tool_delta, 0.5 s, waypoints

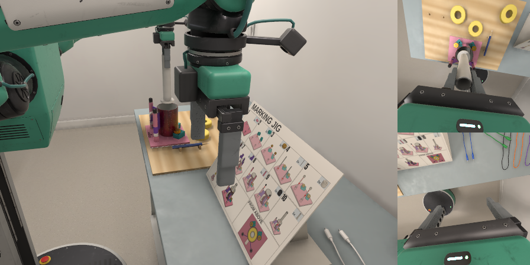R 19 195 340, 0 100 0, 27 0 -96, 110. L -119 259 1114, 0 100 1, 27 1 -96, 33. Base. Camera 579, 1 44 90, 100 -2 0

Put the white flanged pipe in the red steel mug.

R500499500500500500500 L500502570499500500491 B500500500
